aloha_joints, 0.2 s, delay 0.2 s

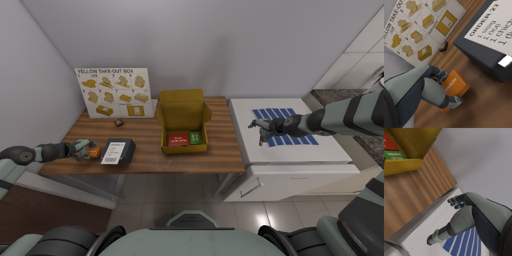R joints 156 18 -16 126 -11 6 -33, 467 -288 159, 0 0 -100, 99 17 0, 81, tips 13 -11 103, 18 88 105, 4 90 106, -11 90 103. L joints 148 98 26 95 47 7 -93, 441 514 41, -1 0 -100, -100 -3 1, 45, tips 13 -9 105, 17 -67 105, 3 -67 105, -11 -67 102. Torso joints 758. Base. Head 0 52. Camera 129 2 634, 62 0 -78, 0 -100 0
[2.584, 1.707, 0.447, 1.656, 0.818, 0.124, -1.617, 0.56, 0.013, -0.009, 0.105, 0.017, -0.067, 0.105, 0.003, -0.067, 0.105, -0.011, -0.067, 0.102, 2.716, 0.321, -0.271, 2.196, -0.186, 0.101, -0.569, 1.00, 0.013, -0.011, 0.103, 0.018, 0.088, 0.105, 0.004, 0.090, 0.106, -0.011, 0.090, 0.103, 0.758, 0.000, 0.000, 0.000, -0.001, 0.900]

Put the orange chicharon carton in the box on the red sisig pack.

[2.590, 1.714, 0.504, 1.664, 0.885, 0.129, -1.613, 0.38, 0.013, -0.021, 0.104, 0.017, -0.060, 0.105, 0.004, -0.065, 0.104, -0.010, -0.064, 0.102, 2.716, 0.321, -0.271, 2.195, -0.186, 0.101, -0.569, 1.00, 0.013, -0.011, 0.103, 0.017, 0.089, 0.103, 0.004, 0.090, 0.106, -0.011, 0.090, 0.103, 0.758, 0.000, 0.000, 0.000, -0.002, 0.897]
